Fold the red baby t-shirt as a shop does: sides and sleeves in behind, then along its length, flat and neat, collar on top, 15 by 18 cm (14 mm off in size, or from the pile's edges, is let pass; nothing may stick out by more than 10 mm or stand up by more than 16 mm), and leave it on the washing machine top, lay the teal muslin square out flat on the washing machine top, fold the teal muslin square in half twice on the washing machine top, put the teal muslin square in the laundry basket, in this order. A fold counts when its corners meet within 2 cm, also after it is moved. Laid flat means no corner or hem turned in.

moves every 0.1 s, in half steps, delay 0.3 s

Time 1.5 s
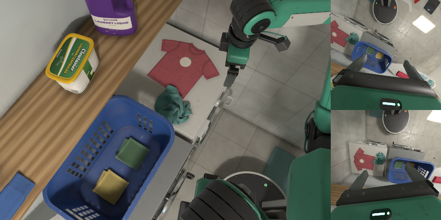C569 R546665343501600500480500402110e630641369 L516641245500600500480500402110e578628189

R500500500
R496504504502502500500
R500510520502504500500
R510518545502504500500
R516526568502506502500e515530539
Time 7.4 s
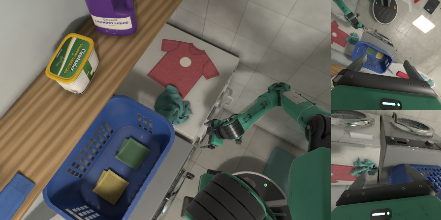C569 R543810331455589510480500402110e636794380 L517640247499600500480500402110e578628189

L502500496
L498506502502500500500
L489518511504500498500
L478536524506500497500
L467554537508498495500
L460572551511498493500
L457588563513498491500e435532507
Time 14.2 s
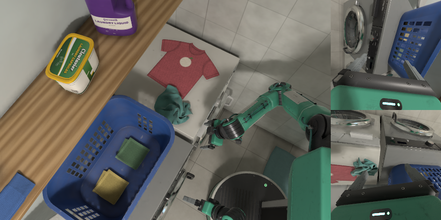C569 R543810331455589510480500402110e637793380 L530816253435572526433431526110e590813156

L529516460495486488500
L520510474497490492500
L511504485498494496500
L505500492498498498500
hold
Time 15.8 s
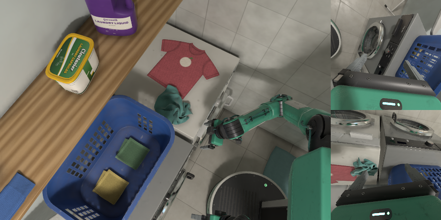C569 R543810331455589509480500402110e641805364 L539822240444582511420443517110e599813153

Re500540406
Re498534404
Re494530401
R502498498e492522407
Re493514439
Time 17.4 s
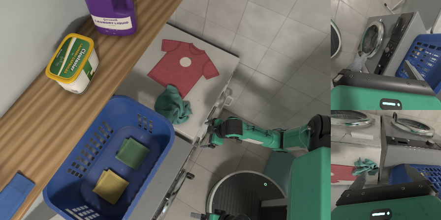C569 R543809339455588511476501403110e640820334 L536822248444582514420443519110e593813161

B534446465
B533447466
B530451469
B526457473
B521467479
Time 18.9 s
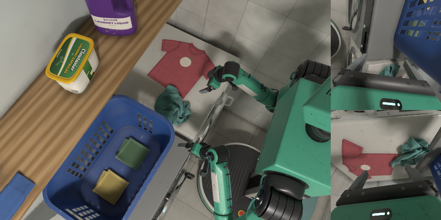C569 R548810406458589519459500409110e642820381 L524822318448582523425443534110e564813221

B504493496
B504492495
B505492495
B506492495
B506492495
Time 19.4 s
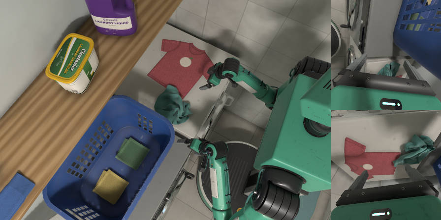C569 R549810411458589520457500410110e643820385 L524822324448582524426443535110e562813225

B506491494
B506491494
B506491494
B506491494
B506491494
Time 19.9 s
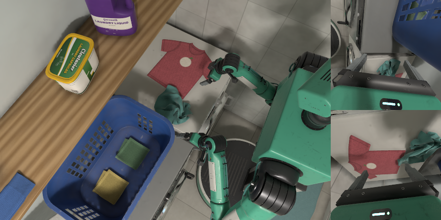C569 R550810417458589521456500410110e644820390 L523822330449582525426443537110e560813232

B506491494
B505491494
B505491495
B505492495
B505493495
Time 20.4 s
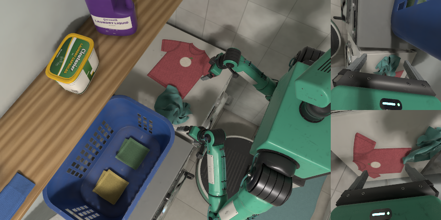C569 R552810426459589522453500412110e645820395 L523822339449582526427443538110e557813239

B505493495
B504494496
B504494497
B503495497
B503496497
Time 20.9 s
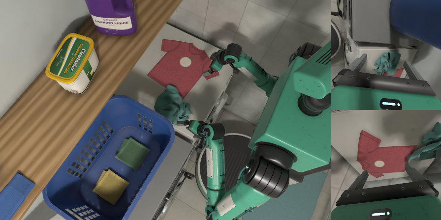C569 R553810431459589522452500412110e646820399 L523822345450582527428443539110e556813245

B502497498
hold
B501499499
hold
B501499499
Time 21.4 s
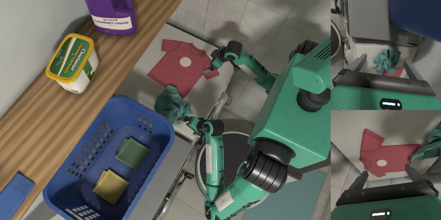C569 R554810434459589523451500413110e646820402 L523822349450582527428443540110e555813248

hold
B501498499
B502497498
B502496498
B502496498
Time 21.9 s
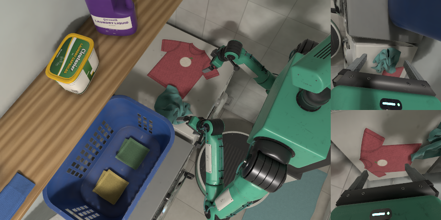C569 R555810435460589523451500413110e647820402 L523822350450582528428443540110e554813249

B503496497
B503496497
B503496497
B503496498
B503496498
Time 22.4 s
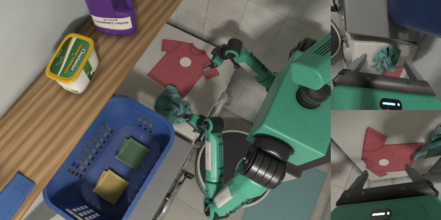C569 R555810438460589523450500413110e647820405 L524822353450582528429443541110e554813252

B502497498
B501497498
B499501501
B495506505
B492509507
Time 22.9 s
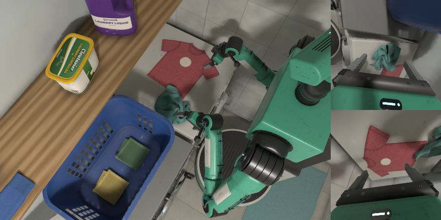C569 R556810441460589523450500414110e648820406 L523822356451582528429443542110e553813254

hold
hold
hold
hold
hold
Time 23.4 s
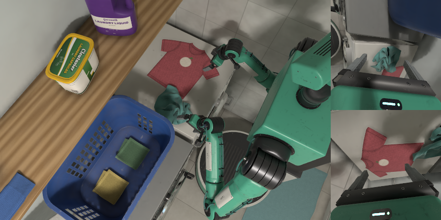C569 R556810436459588523451500413110e647820403 L524822350450582528429443540110e555813250

hold
hold
hold
hold
hold
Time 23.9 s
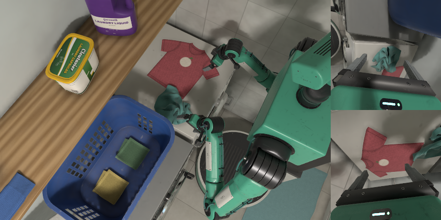C569 R555810437460589523451500413110e647820404 L524822351450582528429443541110e555813250

hold
hold
hold
hold
hold
B499501501
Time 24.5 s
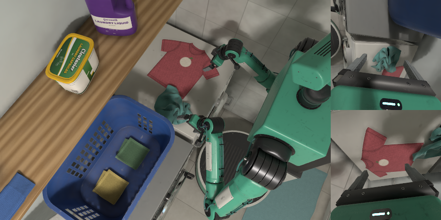C569 R555810437460589523451500413110e647820404 L524822351450582528429443541110e555813250

B498503502
B497504503
B497504503
L502498498500500500497 B500500500
R498500498498504500500 L500498498
R492500497496510500500 L498500498500500500497
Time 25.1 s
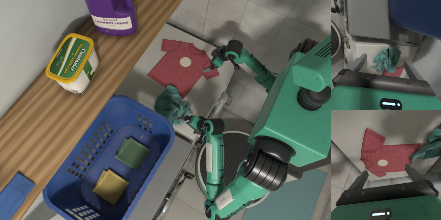C569 R555810434459589523451500413110e647820402 L524822349450582528428443540110e556813248

R489500491494514500500 L499500494
R490498481494516500500 L501500486500500500496
R486498481494516500500 L501500484
R483498483494518501496 L499500488500500500496
R481500482492520501500 L497500490
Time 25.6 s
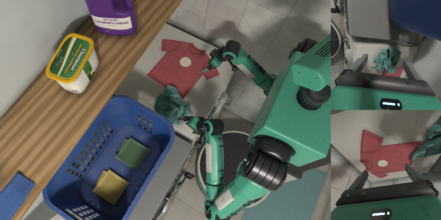C569 R552810433462590523442497419110e642820399 L524822348450582527428443540100e555813247

R482502478490522499500 L497502488500502500495
R480502476490522499500 L499502486
R478500472490524499500 L499502486502500502494
R478502472490526499500 L499502486502500502500
R476502470490526499496 L497504484500500500495
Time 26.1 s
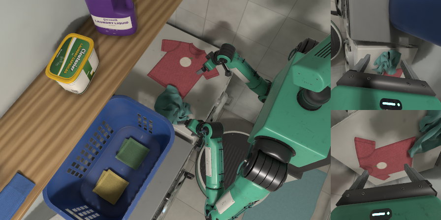C569 R547811428466591522429491430106e633821392 L523823345451582528429443541091e555811243

R476504470490526501500 L497504484
R475504468490526501500 L497504486500502500494
R475506466490526501500e468492471 L499504484
R473506464490526499500e473494490 L499504484
R482504474492520499500e485498513 L501504490
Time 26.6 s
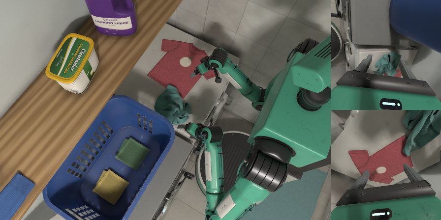C569 R541812420472594521415485450102e623819381 L521824341450582529429443541074e555809238

Re499502532 L500500496
Re510504545
R500500498498504502497e503502532 L502498500500500500495
R490502481494514501500e483496485 L500502494
R481504468492520499500e472492455 L497504486500500500490
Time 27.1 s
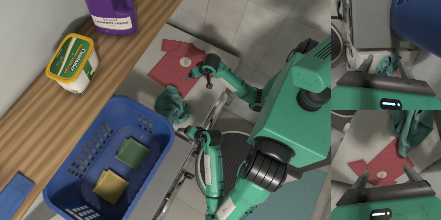C569 R536813415475595519409483463102e620819385 L521825339451582529429443541074e555807234

R484504473494516500500e477492464 L496506482
R493502487e491496487 L497506484
hold
hold
hold
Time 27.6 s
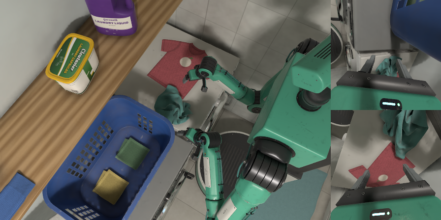C569 R533814410477596518405482475099e617818380 L520827335451582529429443541063e555805230

hold
hold
hold
R504500502 L504498500
R504500504
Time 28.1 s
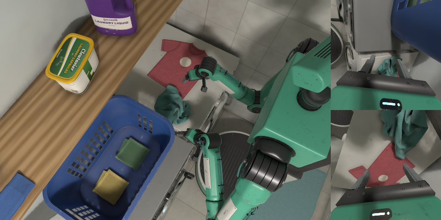C569 R533814410477596518405482474099e617818380 L520827335451582529429443541063e555805230

L504498500
hold
hold
R500500500496504502500e496500504
R496500500492508505500e495500508
R492502499487512507500e499500514
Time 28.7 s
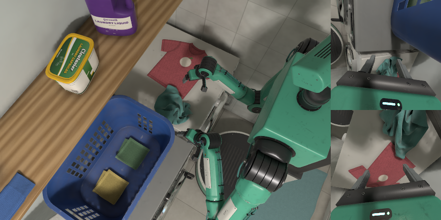C569 R533814411477596518405482474099e617818380 L520827335451582529429443541063e555805230

R490504499485512507497e501500516
R490506497485514507500e498498502
R489508493485514509500e497498484 L504498500
R487508487483516511500e501500486
R487510487483516511500e506502500
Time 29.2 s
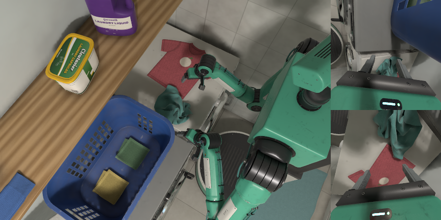C569 R530815410473596509404474488096e617818382 L520827335451582529429443541063e555805230

R487512485483516511500e511504507
R487514483481518510496e512504503
R486514479479518512500e511502487
R484516477481518512500e513502485
R484516475481518512500e517502491
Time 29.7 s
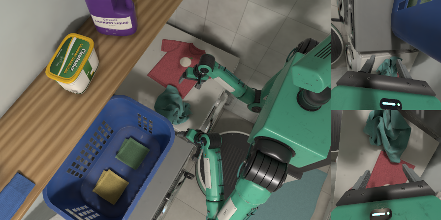C569 R526818407466594499406466505092e618818381 L520827335451582529429443541063e555805230

R486518475481518510497e518502498
R486518475481518506500e509500491
R486518473482516499500e499500494
R487518469483512491500e487498509
R487520467485510485500e478496518
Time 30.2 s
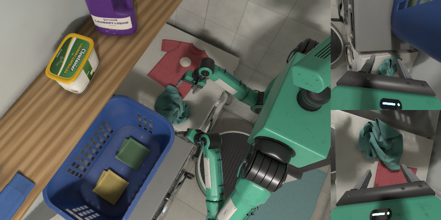C569 R522823400457590489412461527089e622819378 L520826335451582529429443541063e555805230

R489522465485508483500e473496508
R491522463485506483497e473496506
R491520463487506483500e479496514
R493520467489506485500e482496519
R495518469489506487500e483496509
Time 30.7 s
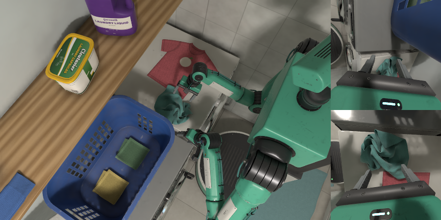C569 R518829391467592480411477540086e617818380 L520827335451582529429443541063e555805230

R496514476491506489500e485496509
R497506484e491498509
hold
hold
hold
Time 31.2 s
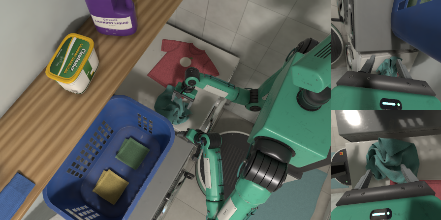C569 R516833383477594474411490545086e614817383 L520827335451582529429443541063e555805230

hold
R502500500
R502504500
R500508498
R500510498
R500510498
R500510498
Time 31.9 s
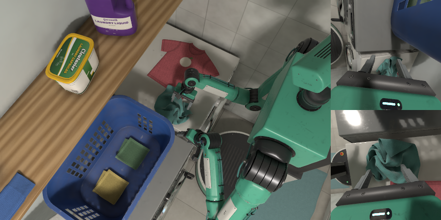C569 R516834383476594474411490545086e614817383 L520827335451582529429443541063e555805230

R500508498
R498508496
R498510496
R500510498
R500508498
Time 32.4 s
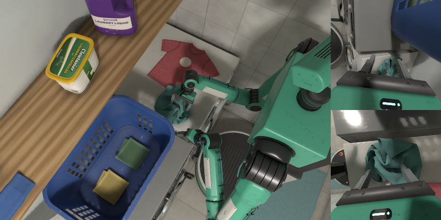C569 R515837383476594474411490545086e614818383 L520827335451582529429443541063e555805230

R500508498
R500510498
R498510498
R498508496
R500508496
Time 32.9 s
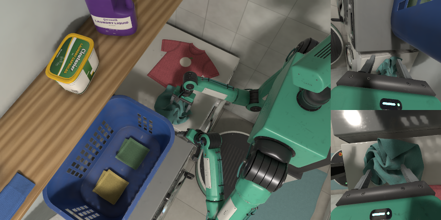C569 R514840382476594474411490545086e615818382 L520827335451582529429443541063e555805230

R500510498
R500510498500498500500
R498508498
R498508498500500500497
R498510498500500500509
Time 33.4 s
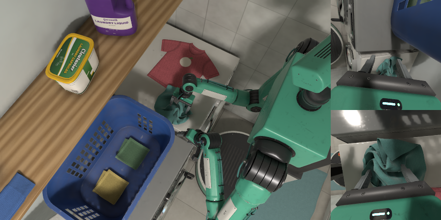C569 R513843381476594474411490545086e615818382 L520827335451582529429443541063e555805230

R500510498
R500508498
R500508496
R500510496
R500510498
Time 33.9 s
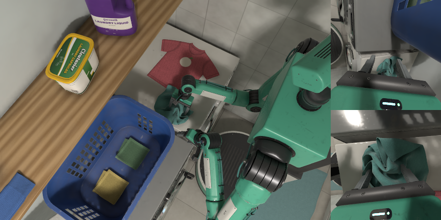C569 R512846380477594474411491544085e615817382 L520827335451582529429443541063e555805230

R498510498
R498508498
R500508498
hold
R502498502
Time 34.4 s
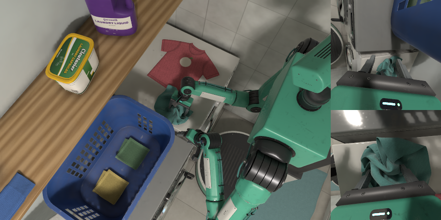C569 R511848379477594473411491544085e614817381 L520826335451582529429443541063e555805230

hold
hold
R504500500
hold
hold
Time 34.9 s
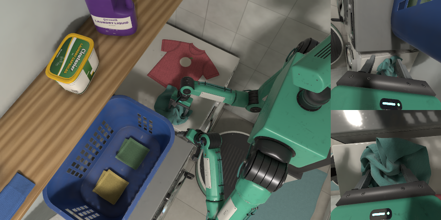C569 R511848379477594473411491544085e614817381 L520827335451582529429443541063e555805230

R502500500500500500490
R504500502502500500490
R504500502502500502490
R502500500500500502490
hold
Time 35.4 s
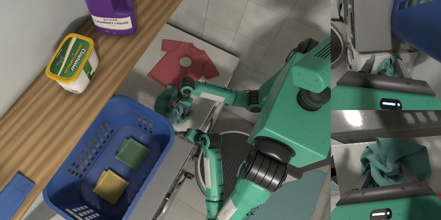C569 R511848379477594474411491544075e614817381 L520827335451582529429443541063e555805230

hold
R502500502500500500490
R502498500500500500490
R502498500500500500490
hold
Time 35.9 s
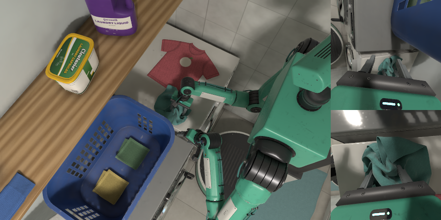C569 R511848379477594474411491544056e615817381 L520827335451582529429443541063e555805230

hold
hold
R502498502500500502490
R502498502500500502490
R502498500500500500490
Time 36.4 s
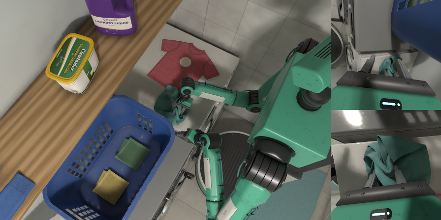C569 R511848379477594474411491544045e614817381 L520827335451582529429443541063e555805230

hold
R502498500
R504500500500500500490
R504500500500500500490
R502498500500500500495
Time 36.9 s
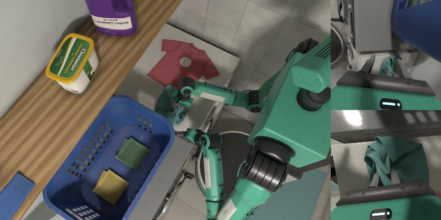C569 R511848379477594474411491544025e614817381 L520827335451582529429443541063e555805230

R502498502
hold
R502500500500500500494
R502498500500500500494
hold
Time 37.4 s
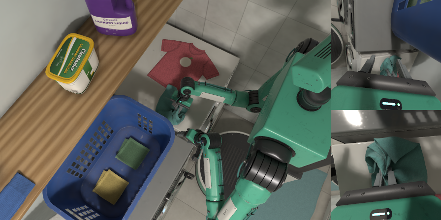C569 R511848379477594474411491544011e614817381 L520827335451582529429443541063e555805230

hold
hold
R502500500500500502490
hold
hold
hold
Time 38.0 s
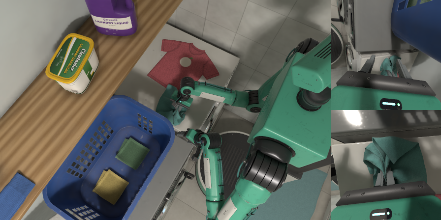C569 R511848379477594474411491544005e614817381 L520827335451582529429443541063e555805230

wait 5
R502486500502502502500e500500518
R498470500504502504500e501502532
R496458500503502506500e496500526
R494456500503502506500
R492456499503502508500
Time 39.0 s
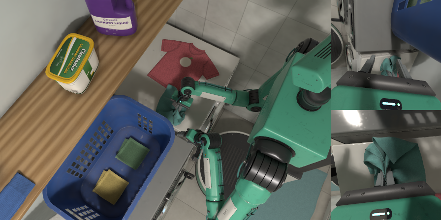C569 R511845379475594475411488545005e615818384 L520827335451582529429443541063e555805230

R490460501503502508500
R488472505505502506500
R485482509505502506500
R483492515505502506500
R476494518505502508500
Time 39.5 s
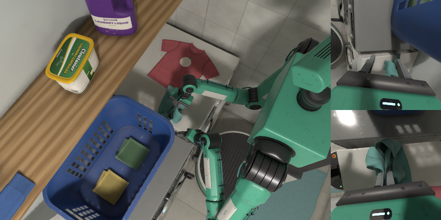C569 R508836379469593479413482546005e613817385 L520827335451582529429443541063e555805230

R470496522505502508500
R462494525505502506500
R455496530507502507500
R451496532507502507500
R447496536507502507500e462484527
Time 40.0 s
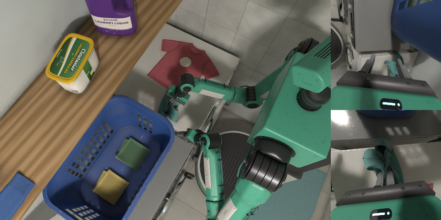C569 R501834384464592484415475546005e609816387 L520827335451582529429443541063e555805230

R443496537505502508500
R445498538505502508500
R445496538505502508500
R445496538507502507500
R449498536507502507500
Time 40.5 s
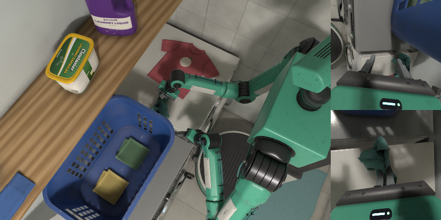C569 R486834393458590490417467546005e598812393 L520827335451582529429443541063e555805230

R451498532505502506500
R457498529503500506500
R461502529504500504500
R463506529504502502500
R463508529504502502500e468476521
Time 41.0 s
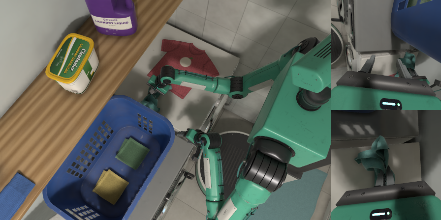C569 R472834401454588495420461545005e588806397 L520827335451582529429443541063e555805230

R465510529
R472514528504500502500
R474512526
R476512524504502502500
R478512522
